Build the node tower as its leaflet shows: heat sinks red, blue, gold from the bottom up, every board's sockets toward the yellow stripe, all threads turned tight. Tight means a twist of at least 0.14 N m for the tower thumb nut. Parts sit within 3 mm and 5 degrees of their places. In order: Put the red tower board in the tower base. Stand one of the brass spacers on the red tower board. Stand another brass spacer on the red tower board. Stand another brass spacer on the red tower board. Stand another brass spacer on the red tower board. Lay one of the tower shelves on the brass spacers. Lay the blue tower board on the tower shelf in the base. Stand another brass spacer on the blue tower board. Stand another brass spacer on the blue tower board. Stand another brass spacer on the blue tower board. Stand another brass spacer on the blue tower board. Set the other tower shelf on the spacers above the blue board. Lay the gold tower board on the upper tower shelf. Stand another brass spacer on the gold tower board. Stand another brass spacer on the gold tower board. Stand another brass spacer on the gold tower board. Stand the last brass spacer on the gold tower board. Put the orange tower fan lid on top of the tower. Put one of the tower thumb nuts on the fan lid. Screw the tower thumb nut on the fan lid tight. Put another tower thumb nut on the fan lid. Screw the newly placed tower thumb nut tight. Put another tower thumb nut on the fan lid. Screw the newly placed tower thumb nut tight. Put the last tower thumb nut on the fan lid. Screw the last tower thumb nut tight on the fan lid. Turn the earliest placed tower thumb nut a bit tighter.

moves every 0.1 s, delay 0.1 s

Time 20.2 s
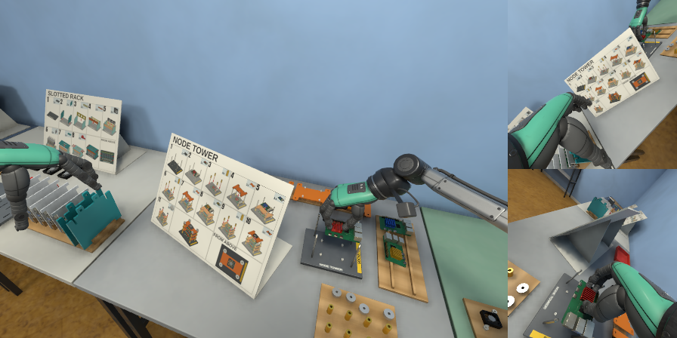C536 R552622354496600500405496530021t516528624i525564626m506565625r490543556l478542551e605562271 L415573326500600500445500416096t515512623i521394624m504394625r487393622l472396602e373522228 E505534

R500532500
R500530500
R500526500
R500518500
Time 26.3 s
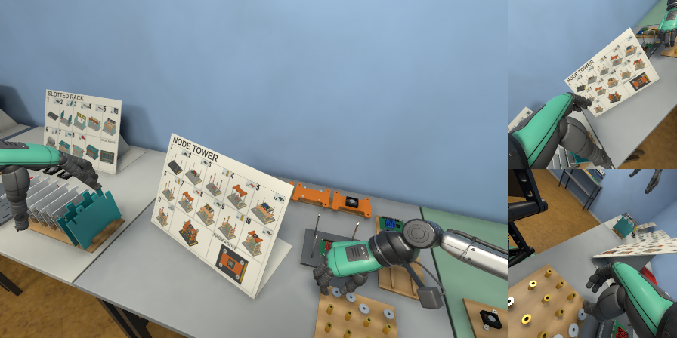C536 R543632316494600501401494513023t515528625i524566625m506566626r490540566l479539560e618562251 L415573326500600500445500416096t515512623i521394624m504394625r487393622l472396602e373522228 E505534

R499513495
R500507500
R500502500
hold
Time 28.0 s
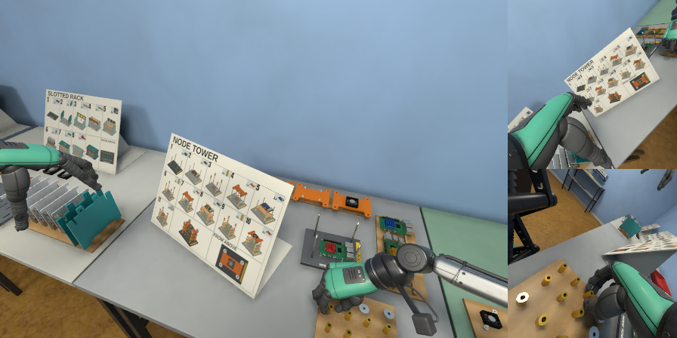C536 R543643313493600501401492511013t515533624i524561626m506561625r490540566l479539560e617566250 L415573326500600500445500416096t515512623i521394624m504394625r487393622l472396602e373522227 E505534

Rt500504500i500494500m500494500
Rt500504500i500494500m500494500
Rt500504500m500499500
Rt500504499i499497499m500498499r500500499l500500499
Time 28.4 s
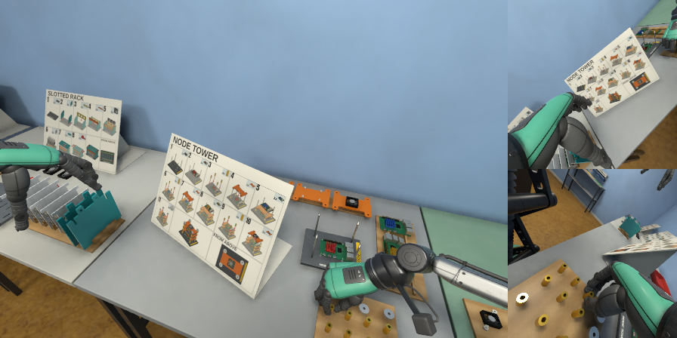C536 R543643313492600501401492511005t515536625i524555626m507556626r490540566l479539560e617566250 L415573326500600500445500416096t515512623i521394624m504394625r487393622l472396602e373522228 E505534

Rt501507497i499497498m499496497r500500497l500500497
Rt501506497l501500497
Rt501504499i499498499m500497499r500500497
Rt500504499m500498499r500500497l501501498
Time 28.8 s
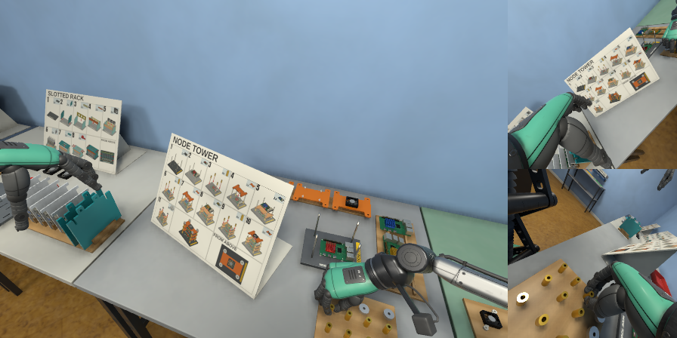C536 R543643313493600501401493511003t515537624i524555626m506555625r490540564l479539557e617566250 L415573326500600500445500416096t515512623i521394624m504394625r487393622l472396602e373522227 E505534

hold
Rr500501498l500501498
hold
R500499500
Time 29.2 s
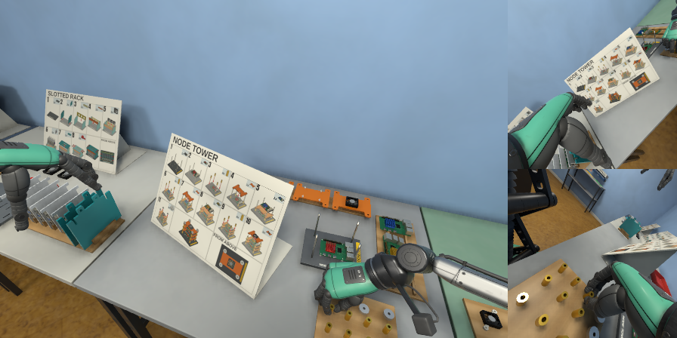C536 R543643313493600501401493511004t515536624i523555626m506555625r490541561l479540555e617566250 L415573326500600500445500416096t515512623i521394624m504394625r487393622l472396602e373522228 E505534

R500493500
R501486501
R505476508500504500500
R509469516499508500500
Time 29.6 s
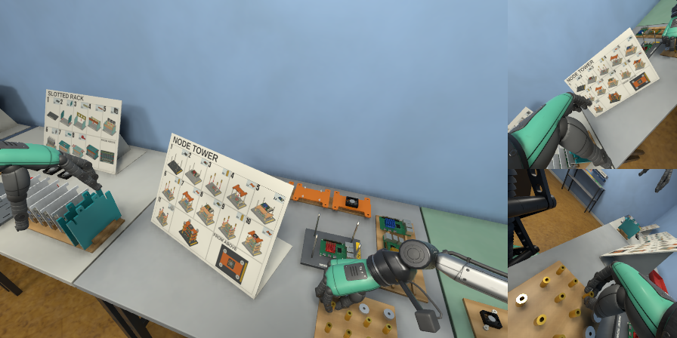C536 R543639313493600501401493511004t515536624i523555626m506555625r490541561l479540555e617565250 L415573326500600500445500416096t515512623i521394624m504394625r487393622l472396602e373522227 E505534

R516467526499513500500
R520468535500517500500
R523469539501519500500
R523469539501519500500e502487507
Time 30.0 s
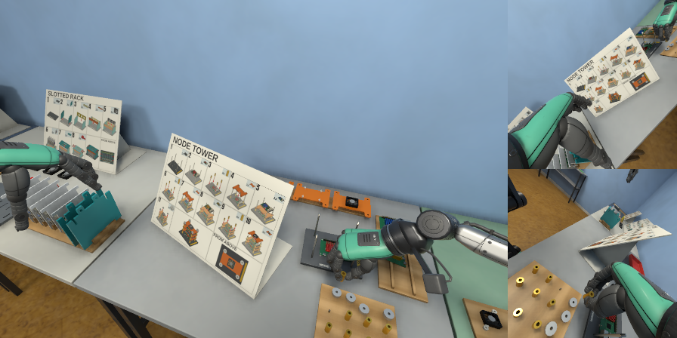C536 R550625326493600502405493532004t515536624i523555626m506555625r490541561l479540555e619560250 L415573326500600500445500416096t515512623i521394624m504394625r487393622l472396602e373522228 E505534

R523469539500519500500
R523471539500519500500
R523478539500519500500
R523485539501519499500
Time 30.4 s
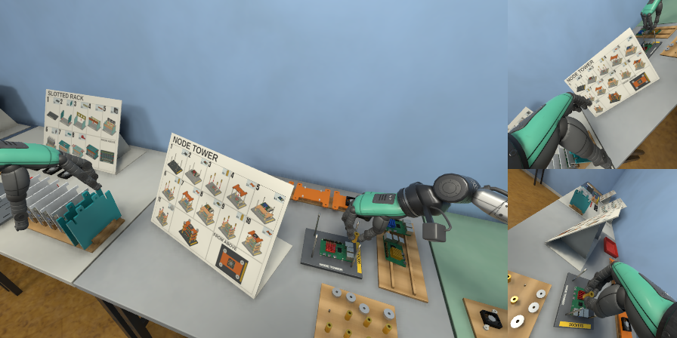C536 R560613342494600503418493557004t515536624i523555626m506555625r490541561l479540555e619556253 L415573326500600500445500416096t515512623i521394624m504394625r487393622l472396602e373522227 E505534

R521492536501518499500t499505498i500496498r500501499l500500499
R519498531501516500500t499506498r500501498
R512506521501511500500l500501498
R506510510r499501498
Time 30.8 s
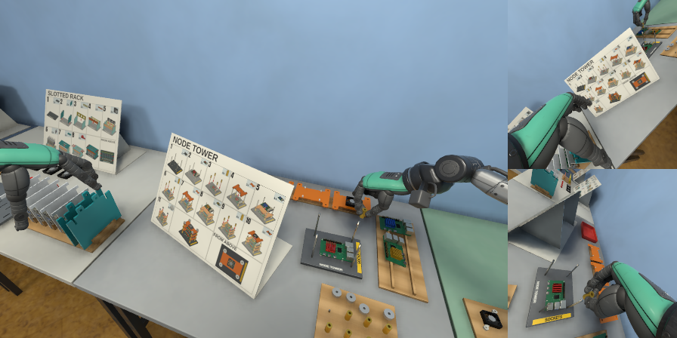C537 R569610357495600505435493575003t514536624i524554625m506555625r490542559l479540554e617556259 L415573326500600500445500416096t515512623i521394624m504394625r487393622l472396602e373522227 E505534

R501508502500501499500t500506498i499498500
hold
hold
hold
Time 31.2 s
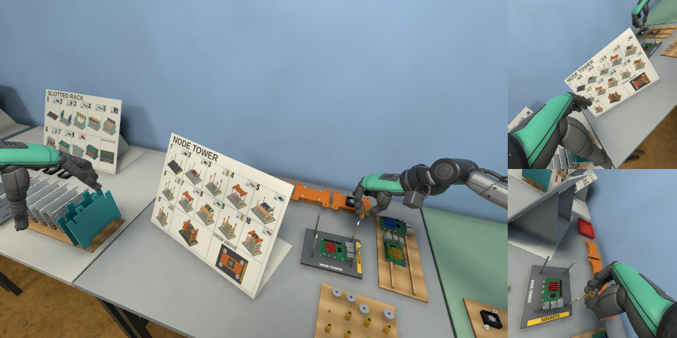C536 R569613359496600505436493577003t514537624i524554626m506556625r490542558l478541552e615557260 L415573326500600500445500416096t515512623i521394624m504394625r487393622l472396602e373522227 E505534

R500504500
R499507500
R498508500
R498507500
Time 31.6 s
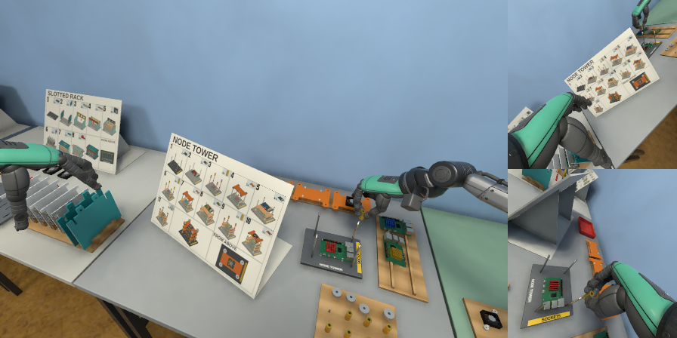C536 R569615359496600505436493577003t514537624i524554626m506556625r490542558l478541552e615557260 L415573326500600500445500416096t515512623i521394624m504394625r487393622l472396602e373522227 E505534

R499504500t501505499i499496499m500497499
R500501500
hold
hold
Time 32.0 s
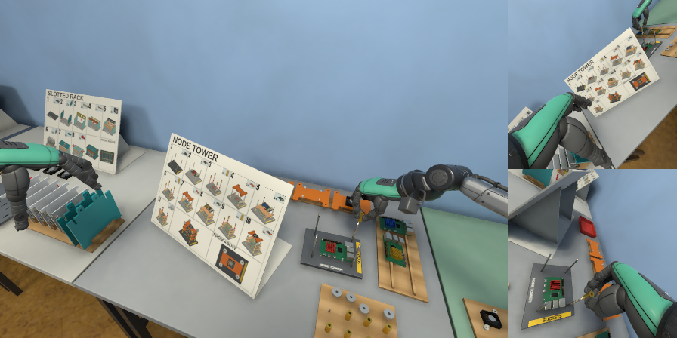C536 R569617359496600505436493577003t515537624i524554626m506556625r490542558l478541552e615558261 L415573326500600500445500416096t515512623i521394624m504394625r487393622l472396602e373522227 E505534

R500502500t500504499i499498499m500498499
R499505500r500500501l500499501
R499506500
R500505500r500499501
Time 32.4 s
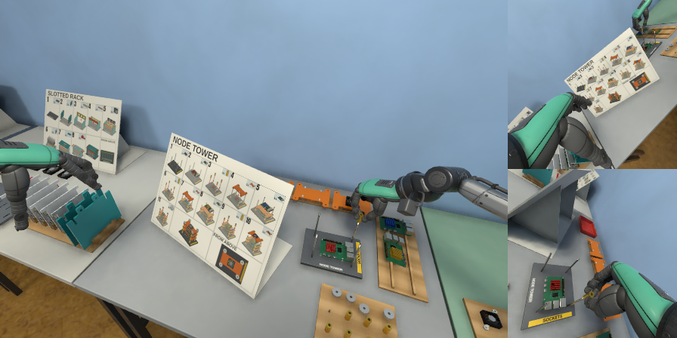C536 R568618359496600505436493577004t515536624i523554626m506555625r490542558l478541553e614559261 L415573326500600500445500416096t515512623i521394624m504394625r487393622l472396602e373522227 E505534

R500503500
hold
hold
R500505499
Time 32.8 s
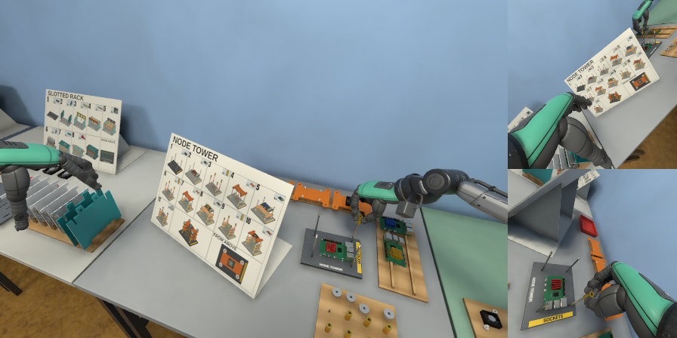C536 R568619359496600505436493577004t514536624i523554626m506555625r490541559l478540553e614559261 L415573326500600500445500416096t515512623i521394624m504394625r487393622l472396602e373522227 E505534

R500511500
R500519500e497504502
R500524500e496506502
R500527500e495509502
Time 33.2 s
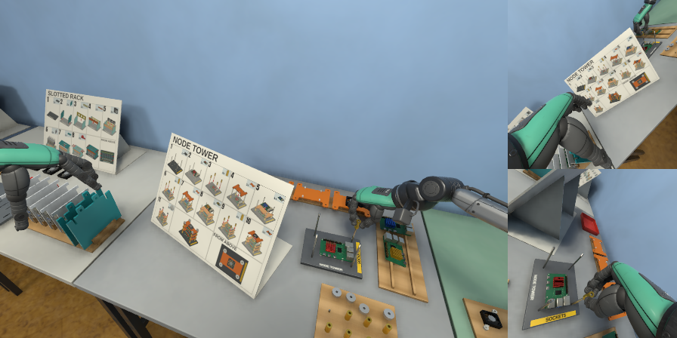C536 R569625359496600505436493577004t514536624i523554626m506555625r490541559l478540553e613560261 L415573326500600500445500416096t515512623i521394624m504394625r487393622l472396602e373522227 E505534

R500528500e493511503
R500526500
R500522500
R500517500
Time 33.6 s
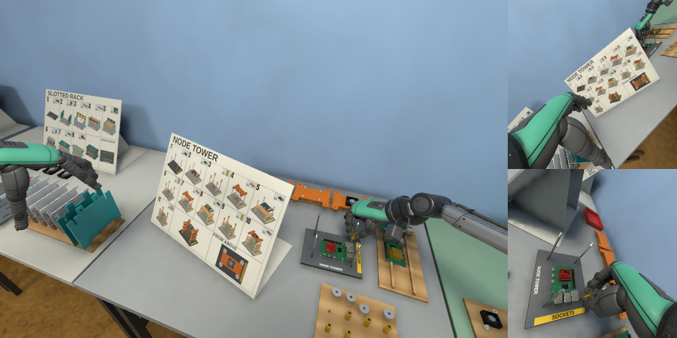C536 R569637359496600505436493577004t514536624i523554626m506555625r490541559l478540553e611565262 L415573326500600500445500416096t515512623i521394624m504394625r487393622l472396602e373522227 E505534

R500511500
R500505500
hold
hold
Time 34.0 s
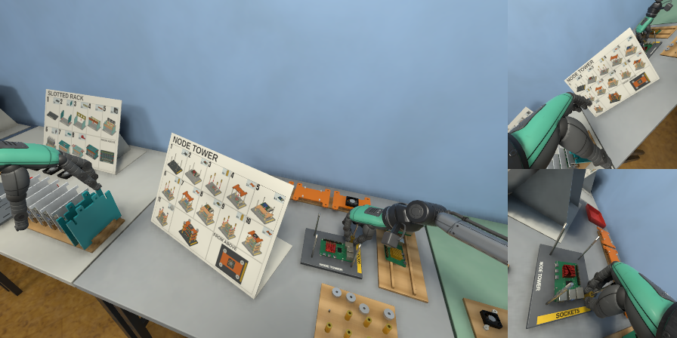C537 R568641359496600505436493577004t514536624i523554626m506555625r490541559l478540553e609567263 L415573326500600500445500416096t515512623i521394624m504394625r487393622l472396602e373522227 E505534

hold
R500500500
Rt500502500i500499500m500499500
Rt500499500i500499500m500499500
Ri500501500m500501500
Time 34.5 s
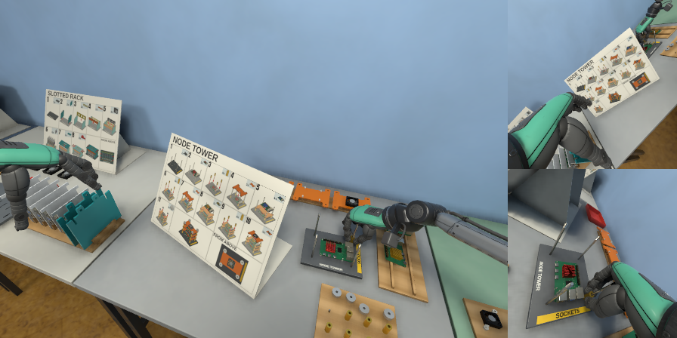C536 R568641359496600505436493577004t514536624i523554626m506556625r490541559l478540553e609567263 L415573326500600500445500416096t515512623i521394624m504394625r487393622l472396602e373522227 E505534

Rt500498500i500502500m500502500
Rt500498500i500503500m500503500
Rt500497500i500503500m500503500
Rt500493500i500510500m500508500r500500502l500500502
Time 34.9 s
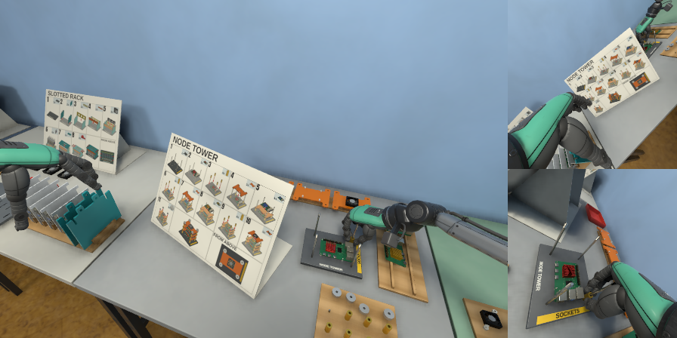C536 R568641359496600505436493577008t514534625i524556626m506558626r490541559l478540553e609567263 L415573326500600500445500416096t515512623i521394624m504394625r487393622l472396602e373522227 E505534

Rt501495500r500501503l501499504
Rr500500504l501499504
Rr500500502l501499503
Rr500500502
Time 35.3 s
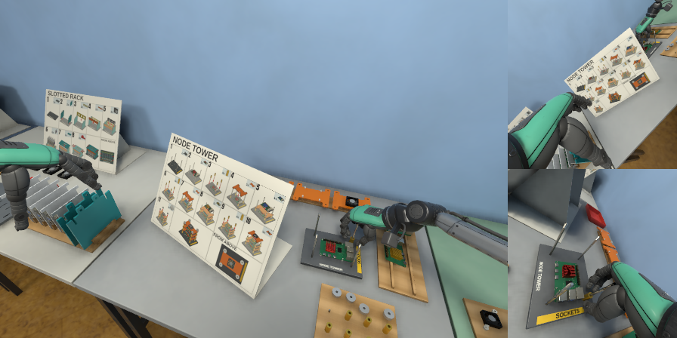C536 R568641359496600505436493577022t515528625i524566626m506565626r490542562l478539557e609567263 L415573326500600500445500416096t515512623i521394624m504394625r487393622l472396602e373522227 E505534

Rr500500502l500500502
hold
Rr500499501
Rr500499501
hold
R500496500
R500490500
R500480500
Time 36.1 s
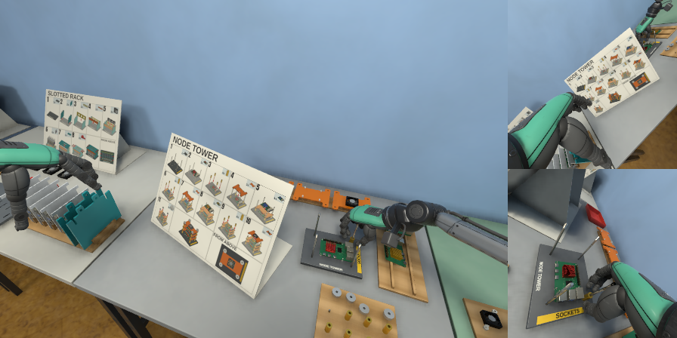C536 R568640359496600505436493577023t515528625i524566626m506565626r490541566l478539560e609567263 L415573326500600500445500416096t515512623i521394624m504394625r487393622l472396602e373522227 E505534

R500468499
R500460499
R500455500
R498461493500497500500
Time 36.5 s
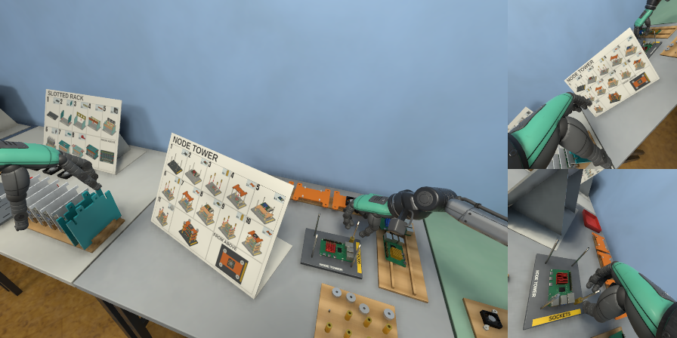C537 R568628359496600506436493577023t515528625i524566626m506565626r490540566l478539560e612562261 L415573326500600500445500416096t515512623i521394624m504394625r487393622l472396602e373522227 E505534

R494473482500490500500e511486490
R491486472500485500500
R489497467499482500500
R488505466499481500500
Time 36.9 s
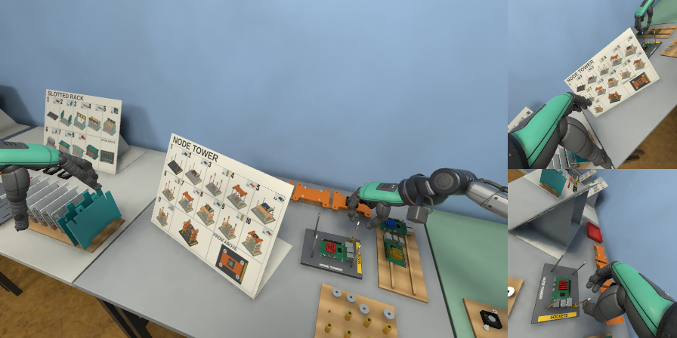C536 R566616352496600506427493568023t515528625i524566626m506565626r490540566l478539560e617557257 L415573326500600500445500416096t515512623i521394624m504394625r487393622l472396602e373522227 E505534

R488509466499481501500
R489513466499481501500
R489515466500481500500
R488516465500481500500
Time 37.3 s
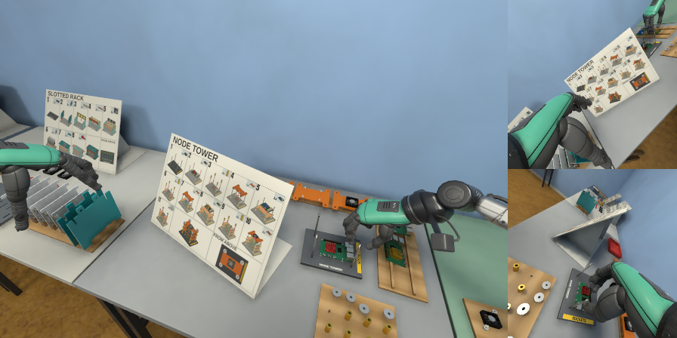C536 R561619337494600504411493546023t515528625i524566626m506565626r490540566l478539560e620557252 L415573326500600500445500416096t515512623i521394624m504394625r487393622l472396602e373522228 E505534

R488517465499481500500
R489517466499482500500
R489517466499482500500
R489517468499482500500e501502497
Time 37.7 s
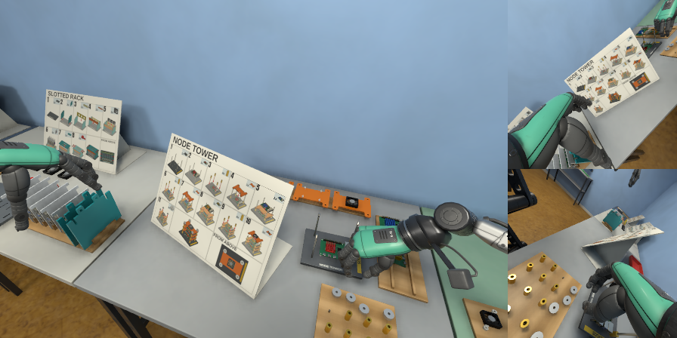C536 R556626322493600502402493520023t515528625i524566626m506565626r490540566l478539560e621559248 L415573326500600500445500416096t515512623i521394624m504394625r487393622l472396602e373522228 E505534

R490517471500484500500e500502499
R493516479500488500500
R497515489
R499512497
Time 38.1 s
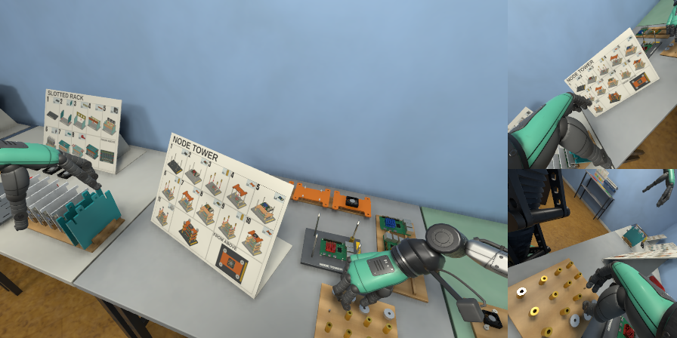C537 R552633310493600501400493497023t515528625i524566626m506565626r490540566l478539560e621560247 L415572326500600500445500416096t515512623i521394624m504394625r487393622l472396602e373522227 E505534

hold
hold
hold
hold
hold
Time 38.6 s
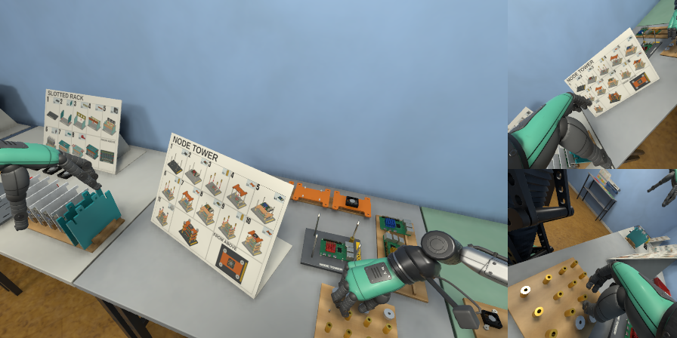C536 R552636309493600500400493496023t515528625i524566626m506565626r490540566l478539560e620561247 L415573326500600500445500416096t515512623i521394624m504394625r487393622l472396602e373522227 E505534

R500499500
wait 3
R500503501499499500500
R500507501
R500511501
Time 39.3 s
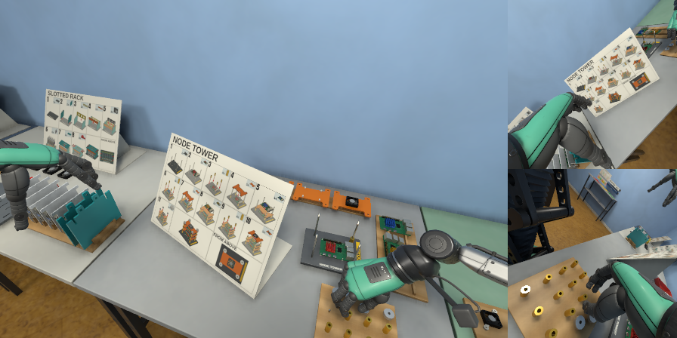C536 R552637309493600499400493495023t515528625i524566626m506565626r490540566l478539560e620561247 L415573326500600500445500416096t515512623i521394624m504394625r487393622l472396602e373522228 E505534

R500514500
R500512500
R501509500499500500500
hold
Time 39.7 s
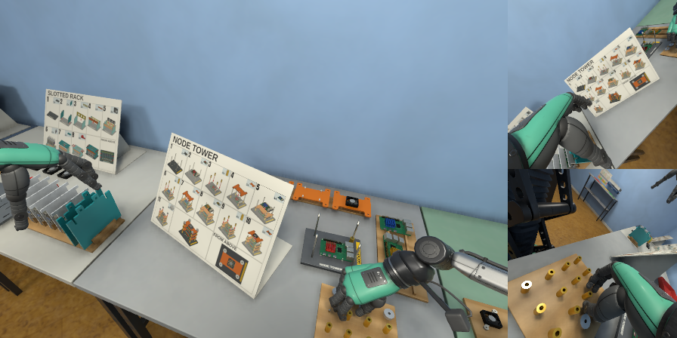C537 R552642310493600499400493495023t515528625i524566626m506565626r490540566l478539560e618564248 L415573326500600500445500416096t515512623i521394624m504394625r487393622l472396602e373522227 E505534

hold
hold
Rt500506500i500493500m500494500
hold
Ri500493500m500494500
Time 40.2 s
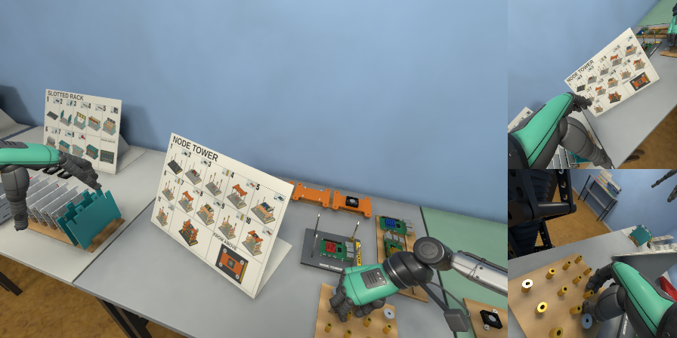C537 R552643309493600498400493495017t515530625i524563626m506563626r490540566l478539560e618565248 L415573326500600500445500416096t515512623i521394624m504394625r487393622l472396602e373522227 E505534

Rt500505500i500493500m500494500
Rt500505500i500493500m500494500
Rt500505500i500492499m500494499
Ri500497499m500499499
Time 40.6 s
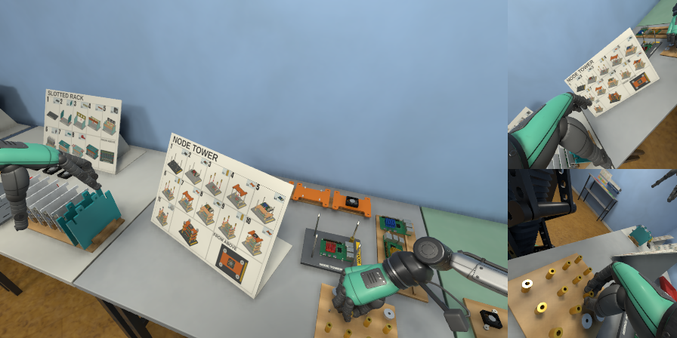C537 R552643309493600498400493495005t515536625i524555627m506556626r490540566l478539560e618564248 L415573326500600500445500416096t515512623i521394624m504394625r487393622l472396602e373522227 E505534

R500500500t500505498i499496498m500497498l501500499
Rt501509497i498495498m500496498r500500497l501500497
Rt501508497
Rr500500497
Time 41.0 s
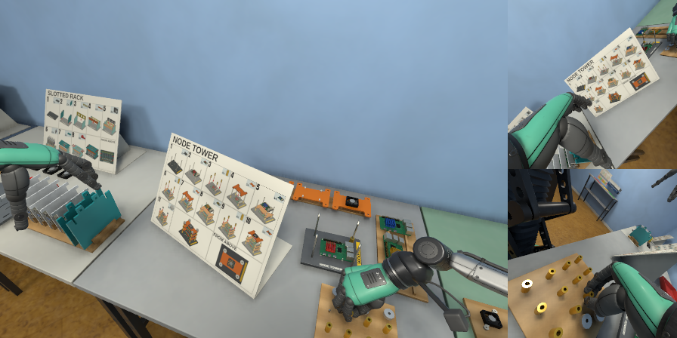C537 R552643309493600498400493495003t515537625i524554626m506555626r490540564l479539558e618565249 L415573326500600500445500416096t515512623i521394624m504394625r487393622l472396602e373522227 E505534

Rr500500497l501500498
Rl501501498
hold
Rr500501497l500500498
hold
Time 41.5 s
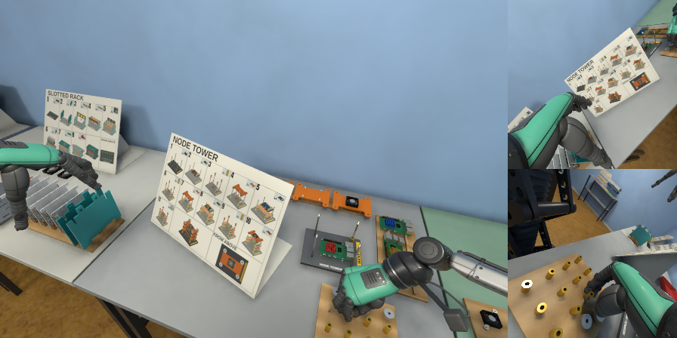C537 R552643309493600498400493495003t515537624i524554626m506555626r490540561l479540555e618565249 L415573326500600500445500416096t515512623i521394624m504394625r487393622l472396602e373522227 E505534

R500496500l500501498
R500490500
R502481504r500501499l500501499
R505472512
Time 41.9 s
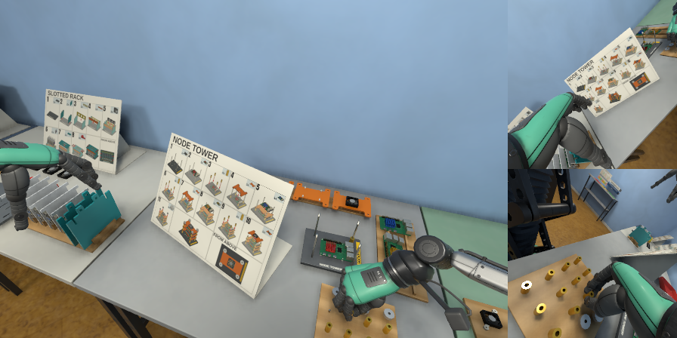C537 R552641310493600498400493495003t515537624i524554626m506555626r490541558l479541553e618564248 L415573326500600500445500416096t515512623i521394624m504394625r487393622l472396602e373522227 E505534

R509466522
R512464533501500500500
R514465540501499500500e493492522
R515465542
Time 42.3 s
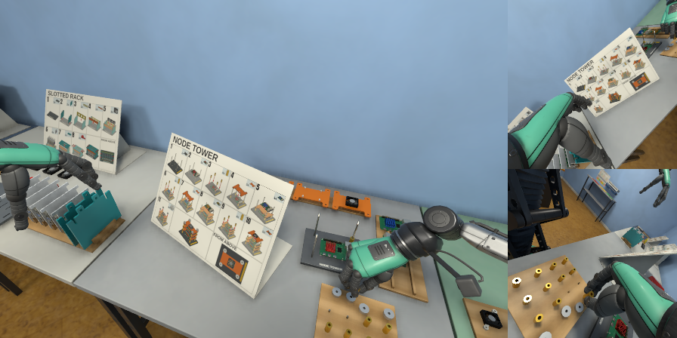C536 R556628319493600499400493495003t515537624i524554626m506555626r490542558l478541552e618561252 L415573326500600500445500416096t515512623i521394624m504394625r487393622l472396602e373522228 E505534

R515467540500499500500
R514469537
R511479528
R506494516
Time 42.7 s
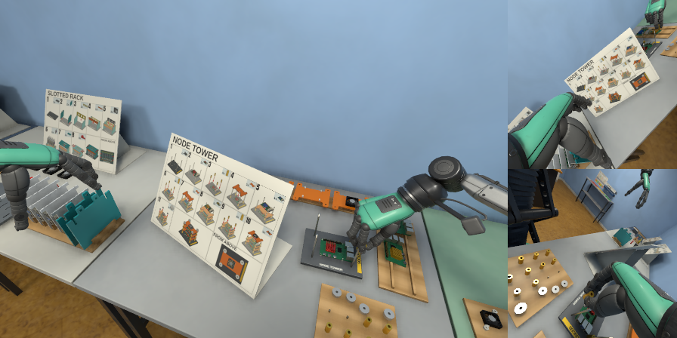C537 R562614336493600499400493493003t515537624i524554626m506555626r490542558l478541552e613558263 L415573326500600500445500416096t515512623i521394624m504394625r487393622l472396602e373522227 E505534

R502504507
R501504502
hold
hold
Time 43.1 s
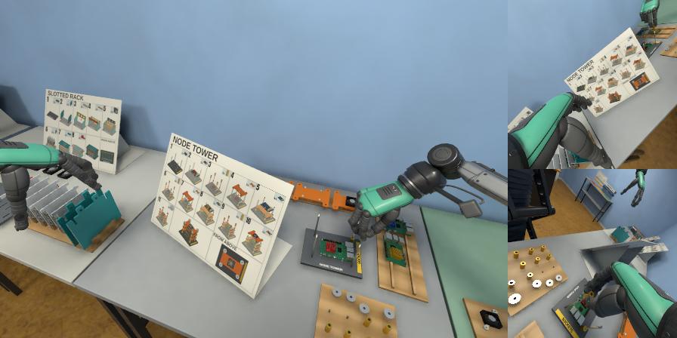C537 R564613341493600499400493494003t515537624i524554626m506555626r490542558l478541552e611558266 L415573326500600500445500416096t515512623i521394624m504394625r487393622l472396602e373522227 E505534

hold
R501503500
R501506500
R501508500
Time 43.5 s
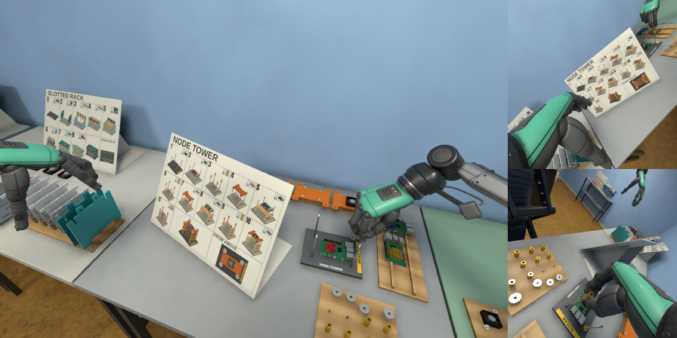C536 R564614341493600499400493494003t515537624i524554626m506555626r490542558l478541552e611559266 L415573326500600500445500416096t515512623i521394624m504394625r487393622l472396602e373522227 E505534

R501507500
R500504500
hold
hold
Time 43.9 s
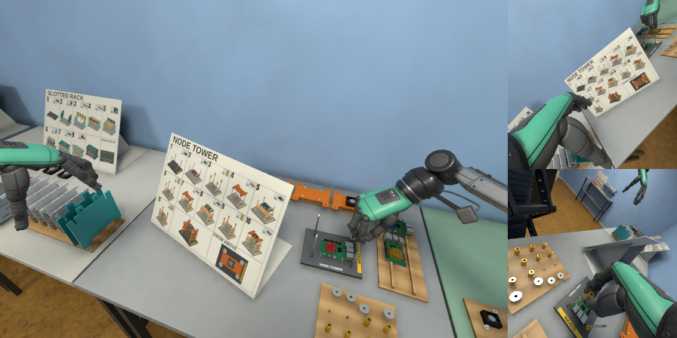C537 R564617341493600500400493493003t515537624i524554626m506555626r490542558l478541552e610560266 L415573326500600500445500416096t515512623i521394624m504394625r487393622l472396602e373522227 E505534

hold
R500502500
R500505500
R500506499500499500500
R500505499
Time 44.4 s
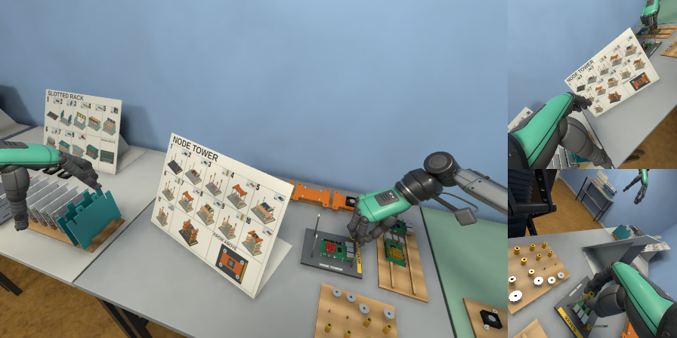C536 R564618341493600500400493493003t515537624i524554626m506555626r490542558l478541552e610560266 L415573326500600500445500416096t515512623i521394624m504394625r487393622l472396602e373522227 E505534

R500503500
hold
R500500500
hold
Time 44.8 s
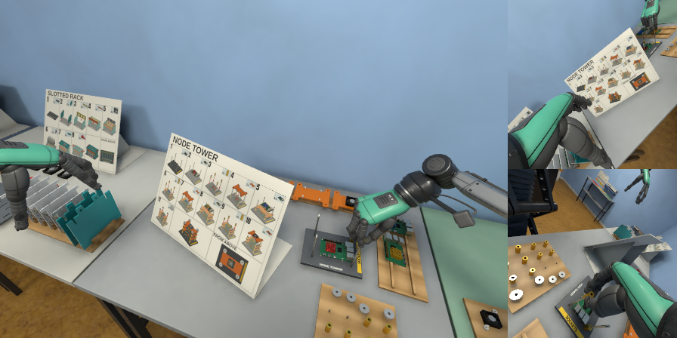C537 R564619340493600500401493493003t515537624i524554626m506555626r490542558l478541552e610561266 L415573326500600500445500416096t515512623i521394624m504394625r487393622l472396602e373522227 E505534

R500500500
R500504500
R500510500
R500518500
